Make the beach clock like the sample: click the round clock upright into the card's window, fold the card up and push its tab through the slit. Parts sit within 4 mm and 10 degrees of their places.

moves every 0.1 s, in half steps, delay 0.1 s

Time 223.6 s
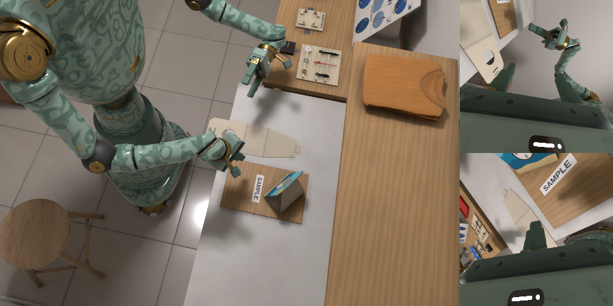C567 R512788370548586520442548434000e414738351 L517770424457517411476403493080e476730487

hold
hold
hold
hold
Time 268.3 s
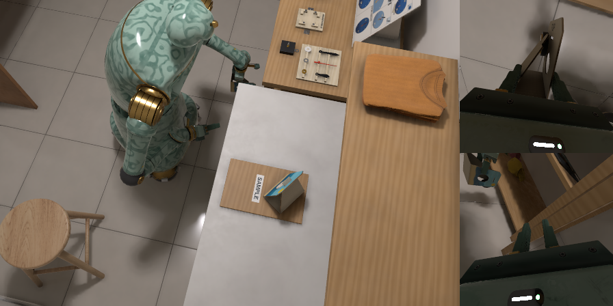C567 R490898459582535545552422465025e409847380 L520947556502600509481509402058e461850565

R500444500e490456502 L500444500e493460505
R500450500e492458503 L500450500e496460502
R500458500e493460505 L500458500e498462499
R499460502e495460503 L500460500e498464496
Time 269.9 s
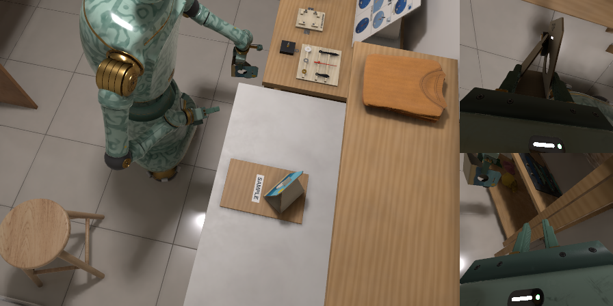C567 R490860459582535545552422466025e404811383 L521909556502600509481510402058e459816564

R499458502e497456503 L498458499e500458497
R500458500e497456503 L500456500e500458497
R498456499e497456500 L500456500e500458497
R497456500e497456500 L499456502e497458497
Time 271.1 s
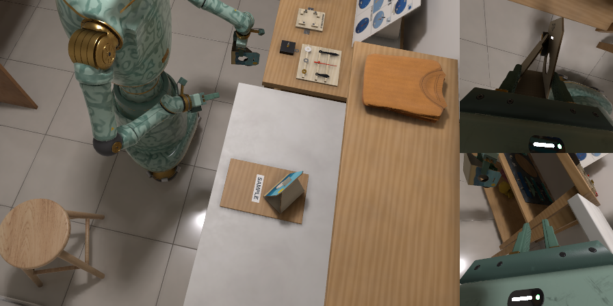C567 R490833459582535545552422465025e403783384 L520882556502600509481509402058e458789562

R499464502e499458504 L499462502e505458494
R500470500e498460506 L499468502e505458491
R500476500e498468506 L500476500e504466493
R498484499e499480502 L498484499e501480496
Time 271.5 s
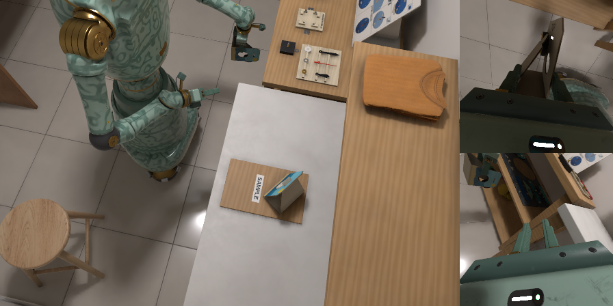C567 R490826459582535545552422465025e402775386 L520874556501600509481509402058e459780560

Re498492499 L497494500e498494499
hold
hold
hold
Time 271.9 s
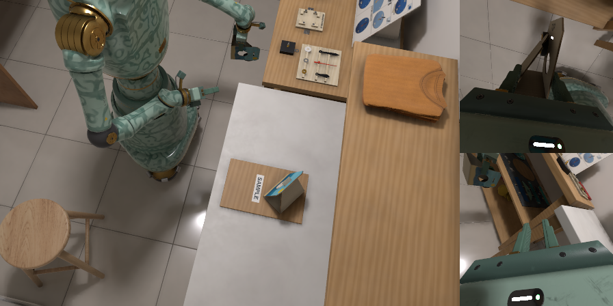C567 R490825459582535545552422465025e402774386 L519874556501600509481509402058e459779560

B500498500
B500491499
B500479498
B501468497
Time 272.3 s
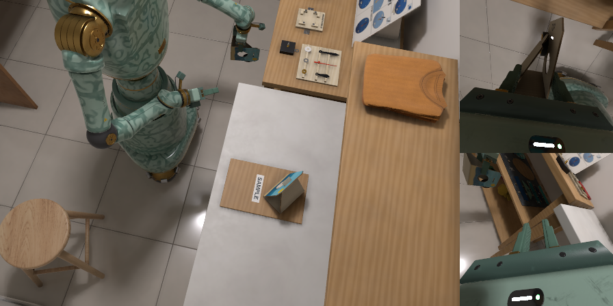C567 R489825455582535544552422465025e400774382 L518874552500600509480509402058e458779556

R498498496502498501500 B501458496
B501451495
R498500499500500500500 B501446495
B501446495
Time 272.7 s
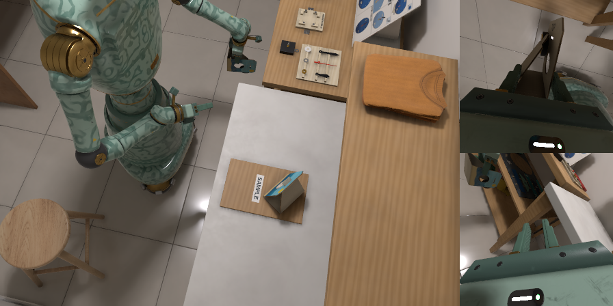C567 R482825435583535544552423464025e393774363 L513873531501600509479509403058e453779537

R499498502 L500498500 B501448495
B501454495
B501462496
B501472498
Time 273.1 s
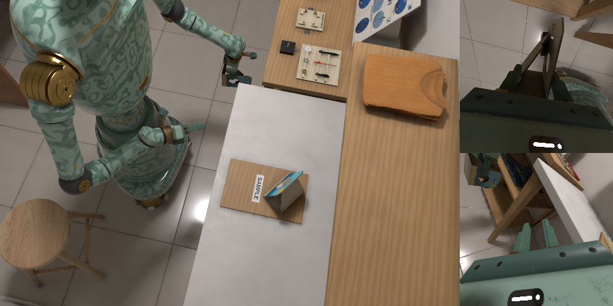C567 R475825415583535543552423463025e385774344 L508873511501600510478510403058e447779517

B501484499
hold
hold
hold
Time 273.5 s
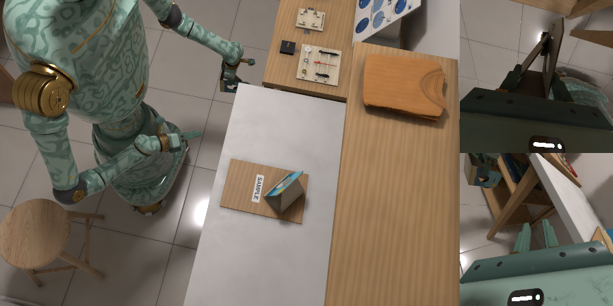C567 R474825411583535542552423463025e384774340 L507873507501600509478509403058e446779513

hold
hold
hold
R508488499508504507500 L501468496494506500500
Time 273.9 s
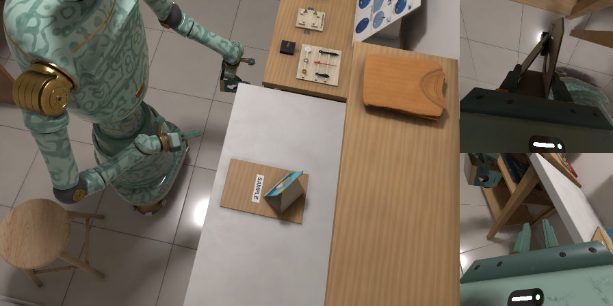C567 R474825411583535542552423463025e384774340 L507873507501600509478509403058e446779513

R515476498518508513500 L502436491490512499500
R521468497525512517500 L502414489487514499500
R524466497528512519500 L502404486486516501500
R525464496530512521500 L502398486485518502500
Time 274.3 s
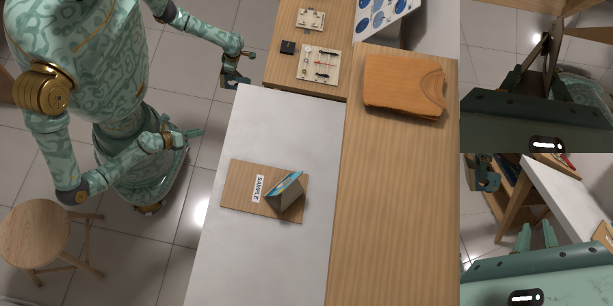C567 R478819410582538542556436447025e388772337 L507857505502600501468501405058e439778520

R525464496528512522500 L502398486485518502500
R524464497527514521500 L503400487486518501500
R527462497528514519500 L502398486483518501500
R525462496528512519500 L502398486483518501500
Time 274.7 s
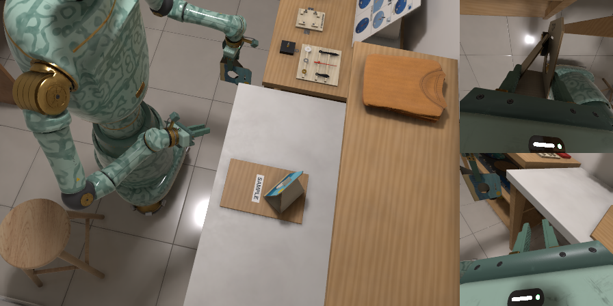C567 R484811409581541542558458430025e394769334 L508835502501599489456491411058e438776526

R525462496530512521500 L502396486485518502500
R524464497530514521500 L502398486486518501500
R527464497527514521500 L503398484483518501500
R525462498527512521500 L502398486483518501500e533460548
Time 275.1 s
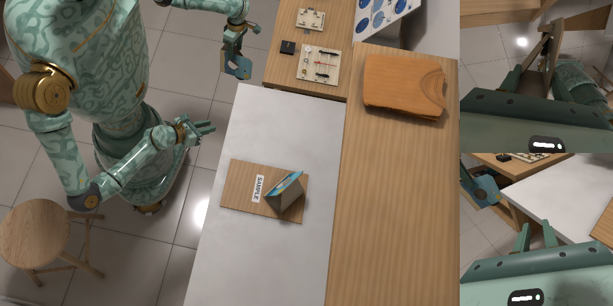C567 R489803408579544543555483418025e400766331 L508814499498598479445481419058e442770535

R525462498528512519500 L502396486483518501500e537454549
R525462496530514521500 L503394484483520501500e540448548
R525464496530514521500 L502398483485518502500e545444545
R525464496527514521500 L507412477489516504500e550446534
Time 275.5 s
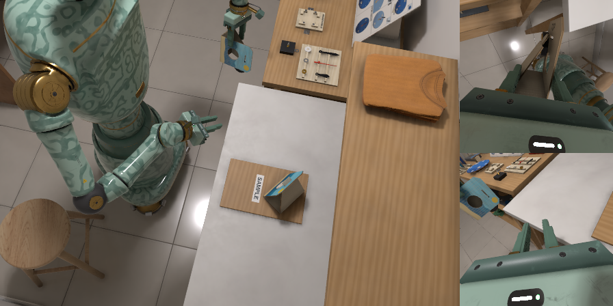C567 R495796408577545546546510412025e405763330 L508792496494595469435472430058e450760545

R524464497527514521500 L512430465490514505500e556454518
R524464497527514521500 L521452452496510507500e566464497
R525466496526514522500 L527472442502506510500e574476477
R525468496524514524500 L531486434505506510500e577486458
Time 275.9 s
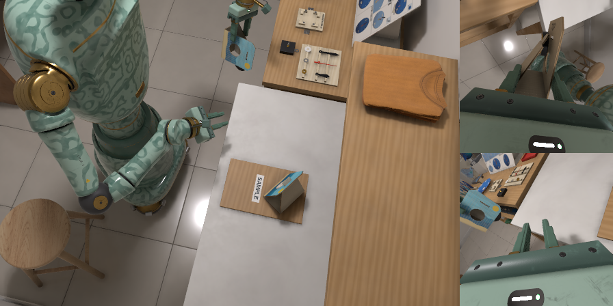C567 R500788407574548547533534412025e410760329 L512782486486594468431467436058e464752545

R525468496526514522500 L532492430505504510500e574492446
R522466496526514522500 L532494427506504511500e573494439
R522466496526514522500 L532494427506504511500e569492430
R524468497524514524500 L532494427506504511500
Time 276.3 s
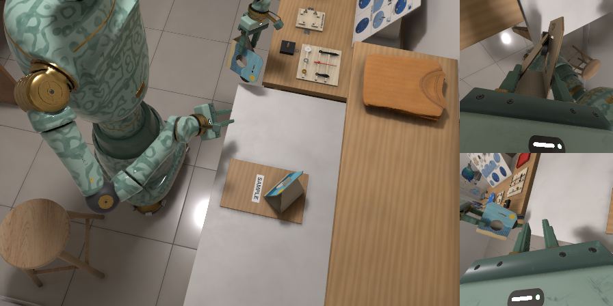C567 R506781406571551549517555418025e415758329 L519781471477593473431465436058e480750532

R525466496524516524500 L534494428506504511500
R522466496526516522500 L532494430506504511500
R522468496526514522500 L531494429506504511500
R524468497526514522500 L531494429508504509500
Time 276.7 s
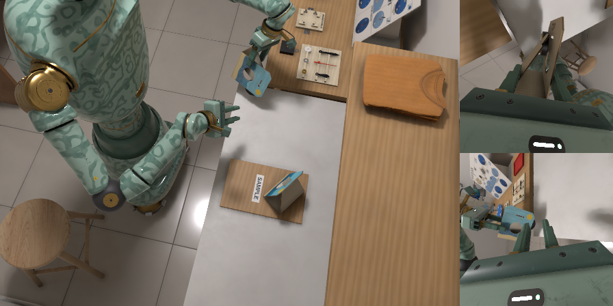C567 R511774405568553551497571429025e421754329 L526780456468592479433462437058e492745515

R523466499527514524500 L532494427508504509500
R524464497526514522500 L534494428506504511500
R522466496523514523500e522490509 L531494431505504510500
R518474497520512520500e517492507 L525496442505504507500e521460415
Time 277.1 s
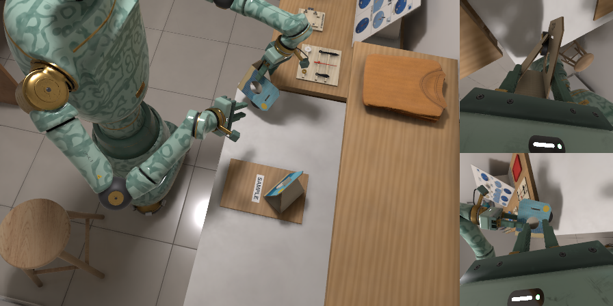C567 R516767404564554554478581445025e426751330 L533779441459590485434460437058e499738494

R513480501517510515500 L517496456503504505500e516460434
R507486498 L510498477502502504500
hold
R499500502500500500500
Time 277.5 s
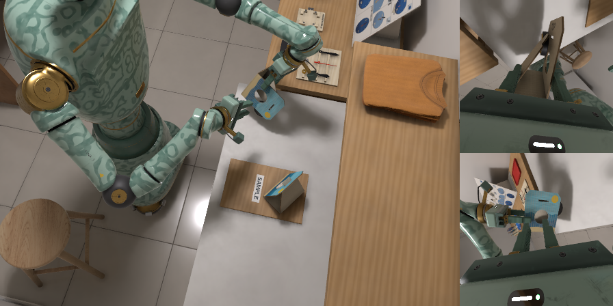C567 R518765404563554555470583453025e428750331 L535778435456589488434459437058e501732484

R499500502
hold
hold
L499498502
hold
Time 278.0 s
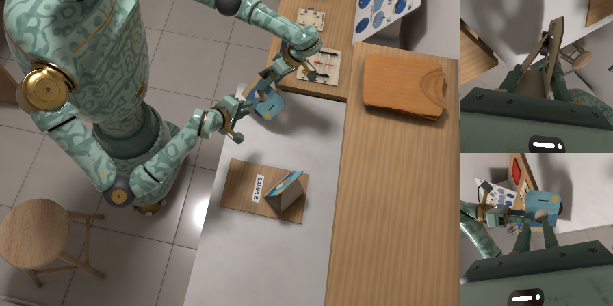C567 R518765404563554555470583453025e428750331 L535778435456589488434459437058e501732485

hold
L497498500
hold
hold
L500518500
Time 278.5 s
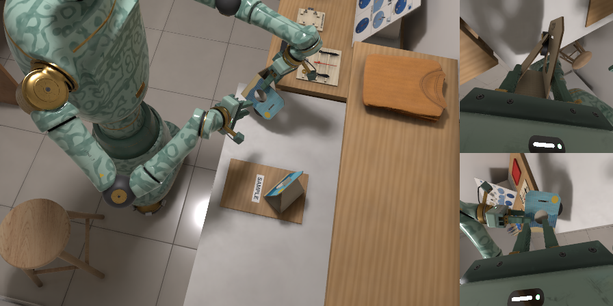C567 R518765404563554555470583453025e428750331 L535778435456589488434459437058e501733485

L500538500
L497544500
L499536502
L499526502
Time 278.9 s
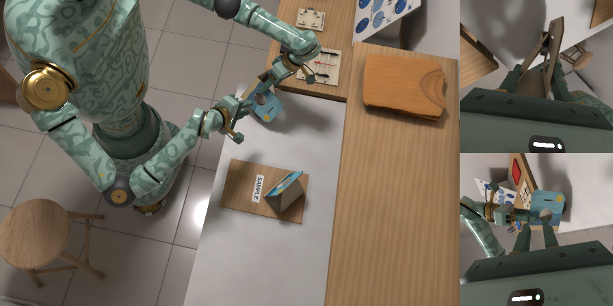C567 R518765404563554555470583453025e428750331 L535786435456589488434459437058e500736483

L500518500
L500510500
L500504500
hold
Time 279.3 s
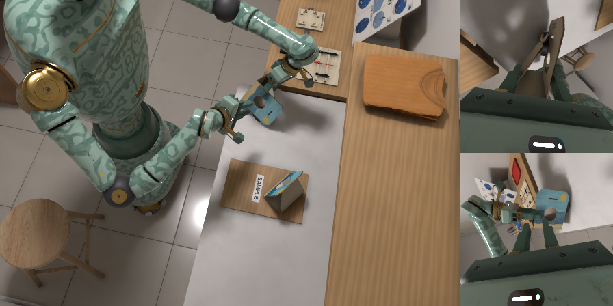C567 R518765404563554555470583453025e428750331 L535789435456589488434459437058e499737482

L497502500501500498510
L499502502501500498505
L502502504
L505498507
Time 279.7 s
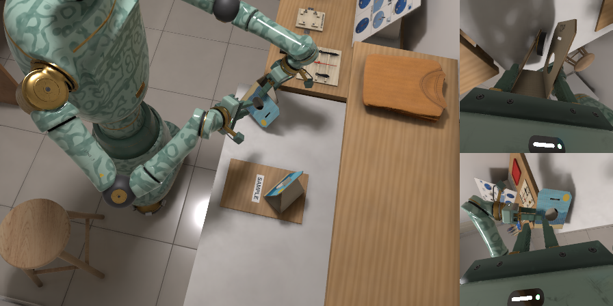C567 R518765404563554555470583453025e428750331 L535790435457589488434460437063e499737482

L506496511500500500511
L508494512
L508492512
L506486511500500500497
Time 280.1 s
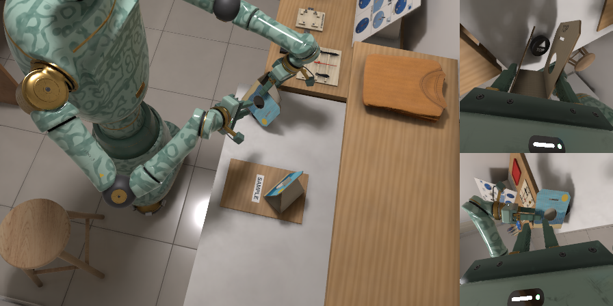C567 R518765404563554555470583453025e428750331 L537789437457589488434459437075e500736483

L505480510
L506466508
L505452507
L503442505
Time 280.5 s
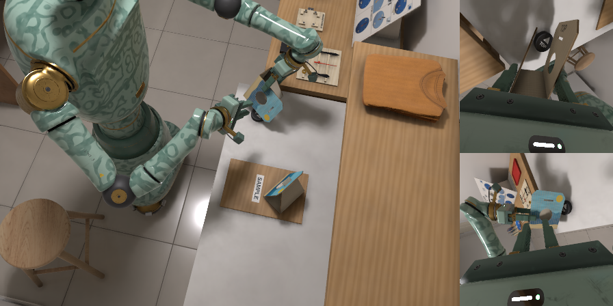C567 R518765404563554555470583453025e428750331 L539784439457589488434460437072e501733485

L502442504
L499454502500500500503
L499470502
L500486500
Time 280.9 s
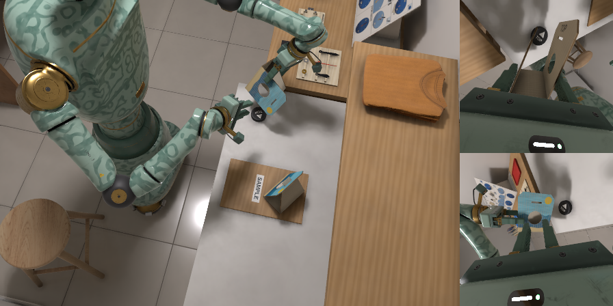C567 R518765404563554555470583453025e428750331 L539773440457590488434460437076e503728487

L500496500500500500497
hold
L497498500
hold
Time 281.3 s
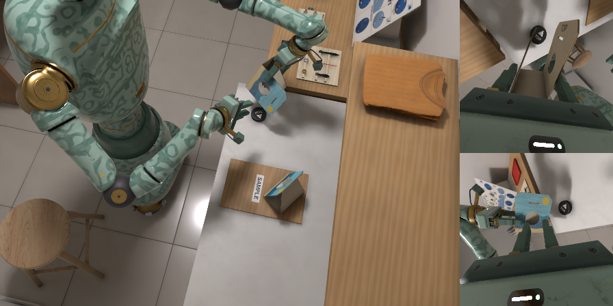C567 R518765404563554555470583453025e428750331 L539772440457590488434460437073e503728487

hold
L500500500
hold
hold
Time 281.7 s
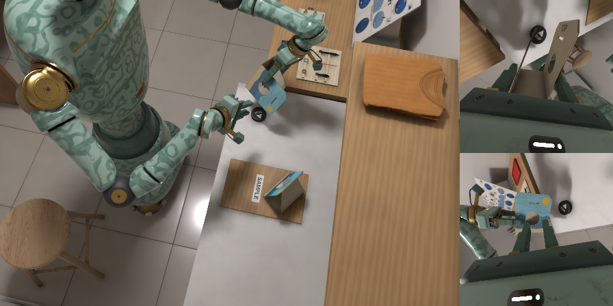C567 R518765404563554555470583453025e428750331 L539772440457589488434460437073e503728487

R499498502503504505500 L501500496498508493496
R499496502506510511500 L504500493496518483500e499506510
R497494500508512515500 L504502490496524478500e497512516
R497494500510514516500 L504504490496526475500e495518514
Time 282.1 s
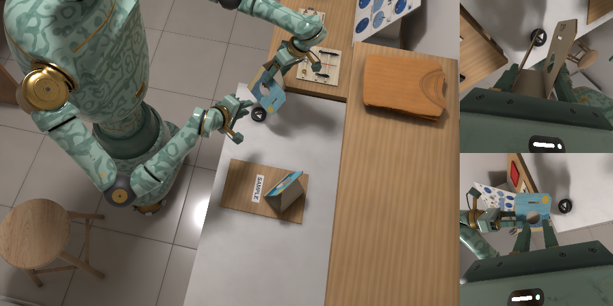C567 R518764404563556554462583458025e429750331 L540772438465593490424466445069e503729489

R499494502510514519500 L505504488494528473500
R499494502508514518500 L506502487494528473500
R497494500508514518500 L505502486494526473500
R497496500511516518500 L503502487495526472500
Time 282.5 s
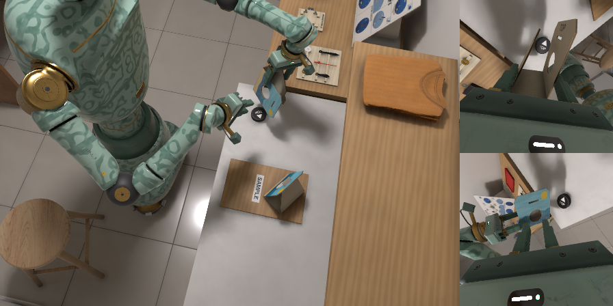C567 R518763404561561552447579469025e431748332 L541773435482598491409480464070e501734491

R498494499511516518500 L505502488495528472500
R497494500508514518500 L506502487494528473500
R499494502508514518500 L505502486494526473500
R499496502510514516506 L505502486494526473500
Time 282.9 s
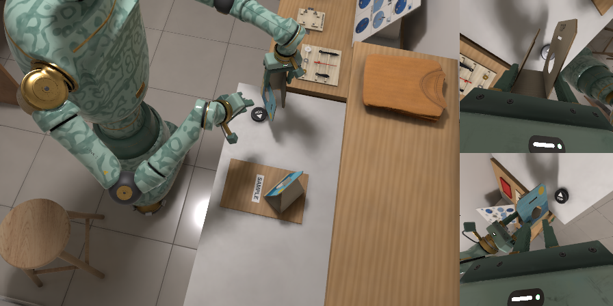C567 R518762404558565550434573482025e433747333 L542774432500599489401498483070e499740493

R497496500511514518500 L503500487494528473500
R497494500510514519500 L503498487496528475500
R497494500508516518500 L502498489496528475500
R497494500508516518500 L501498490496528475500e481528510
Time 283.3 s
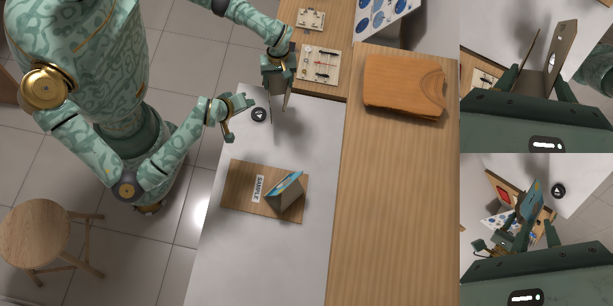C567 R517761404555568548424565495031e435745333 L543774430516597483402517504070e496745495

R497494503510514519500 L499496489496530475500e481528513
R497494503511514518500 L499496489496530475500e484524515
R497496500510514516500 L501496490496528475500e484522518
R497494500508516518500 L499496489494528476500
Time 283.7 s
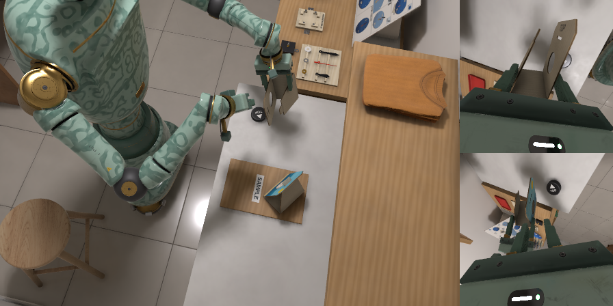C567 R517760404551571548416554508031e437743334 L543773427530592474410536524070e492751499

R496494502510516519500 L499494489496528475500
R497494503510514519500 L499496489496528475500
R497494500511514518500 L499496489496530475500
R497494500510514516500 L498494490496528475500
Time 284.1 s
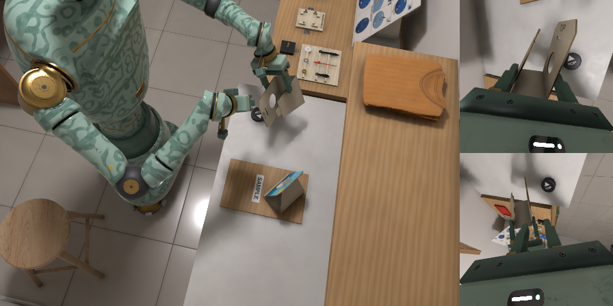C567 R517759405546574548411541522031e439741334 L543773425539584463425552540070e489754503

R497494500507512514500 L497494492496524480500
R497496503505508512500 L497496492496518486500
R499498502 L500498497499510492500
R500498500502502501500
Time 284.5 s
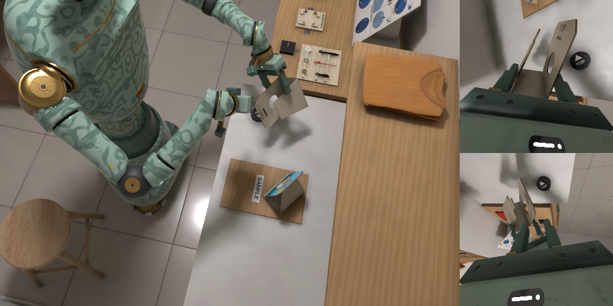C567 R516759405543576549410532529031e440739334 L543772423543579456437561548070e487756506

hold
hold
R502508507499506492493
R507518514500512482500
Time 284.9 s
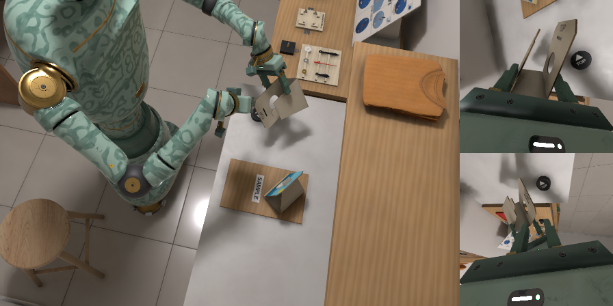C567 R517759405546575548411534531023e439740335 L543772423543579456437561548070e487756506

R508524518500516476495 L498498499
R510524519500518473500e476556521
R510526519498520472500
R510526519500520473500
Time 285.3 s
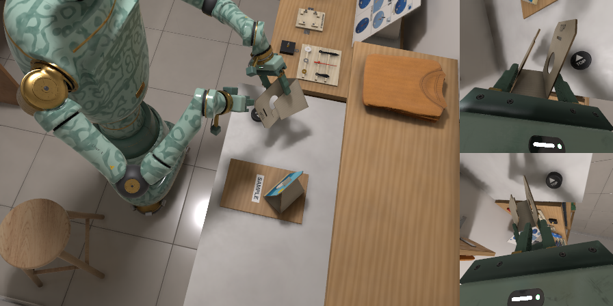C567 R519765409565565540424550541018e435751339 L543772423543579456437561548070e487756506

R514524520500516476500
R518524519499512480500
R527526518501508487500
R531526516501506493500
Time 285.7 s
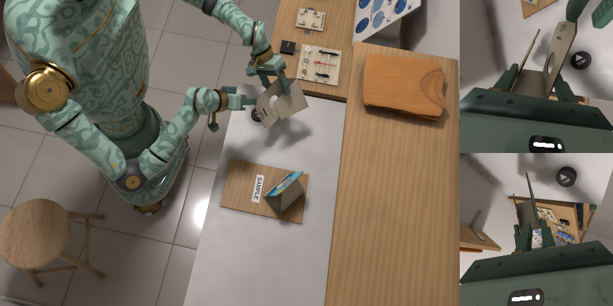C567 R523771413576556533436560548018e432759346 L543772423543579456437561548070e487756506

R528520514
R522516509
R512508505
hold
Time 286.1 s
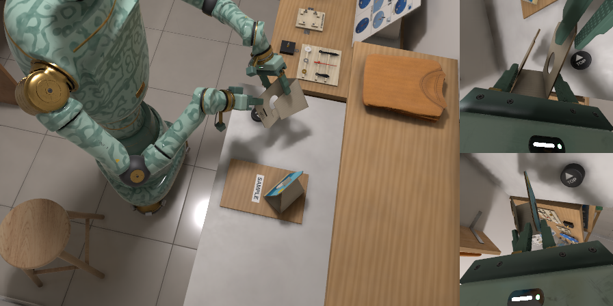C567 R528774415577554532437561549018e434760350 L543772423543579456437561548070e487756506

hold
R500498500498500499493
hold
R500498500500500500496
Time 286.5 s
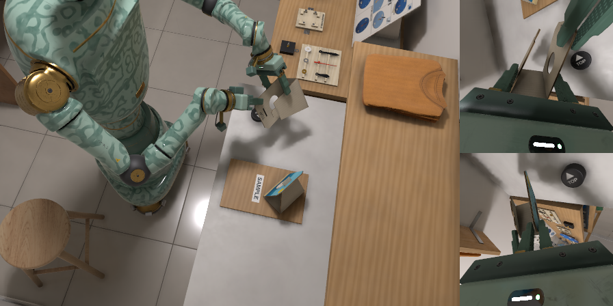C567 R528774415578554532437561548011e434760350 L543772423543579456437561548070e487756506

hold
R497498500500500500497
hold
hold
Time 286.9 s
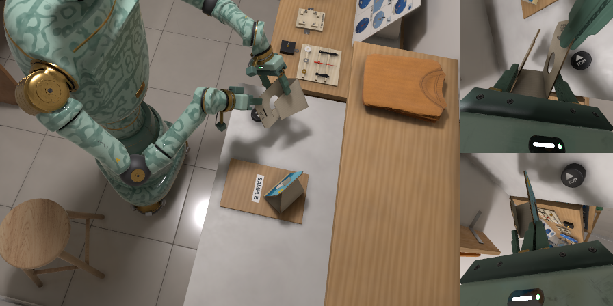C567 R528774415577555532437561548003e434760350 L543772423543579456437561548069e487756506

hold
hold
R500498500500500500504
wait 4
L502498501495494503509
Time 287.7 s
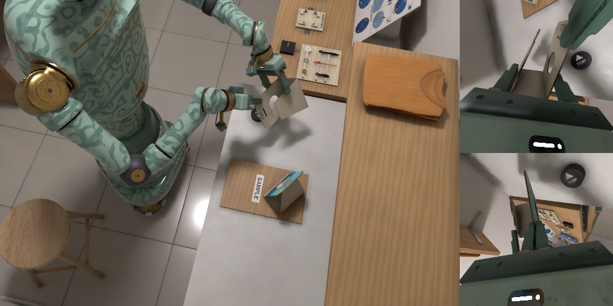C567 R528774415577555532437561548003e434759350 L543772423543579456437561548069e487756506

L506496502491486508521
R500498500 L509494502488480511500
L510492504487478512512
L512494505485476514500
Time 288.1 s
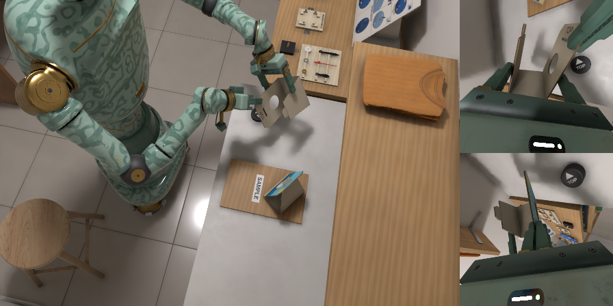C567 R528774415577555532437561548003e434759350 L545771424543578455427560534103e487756505

L512494508485476514507
L515496519485474514500
L520500528485474514500
L524504537485476514500e489506512
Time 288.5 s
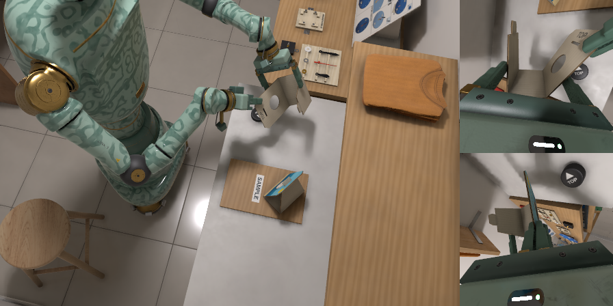C567 R528774415577555532437561548003e434759350 L548770427543578455417554513110e486756506

L522506538485476514500
L515508534485474514500
L509508529485474514500
L506506524485474514500
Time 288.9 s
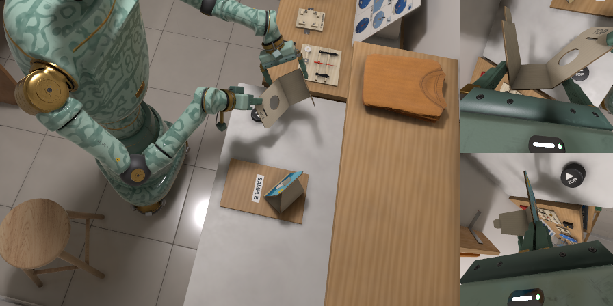C567 R528774415577555532437561548003e434759350 L552772434543578454411545492110e484758509

L503506521488476514500
L498502520493486508500
L493494520497494503500
L483476528
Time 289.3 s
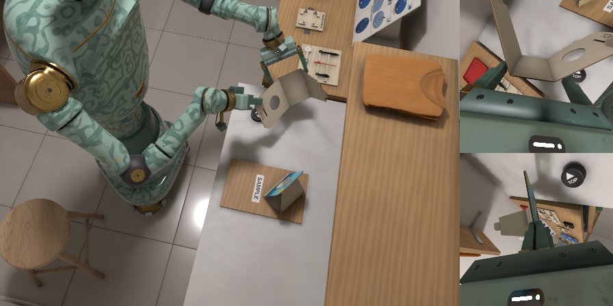C567 R528774415577555532437561548003e434759350 L552772439543578455410538479110e483758512

L475460534
L474458530
L477462523
L487476512
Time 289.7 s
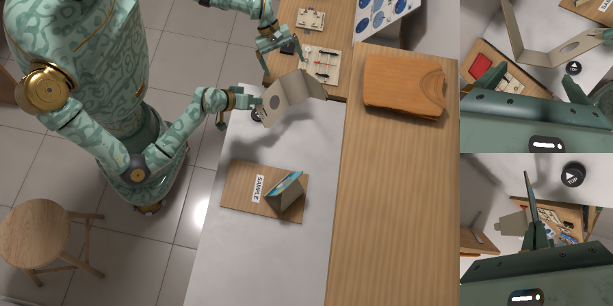C567 R528774415577555532437561548003e434759350 L547765445544578455410538479110e482756519

hold
hold
hold
R486502504500498497500 L487502491508510499500
R472508510497496495500 L474506485517518499500
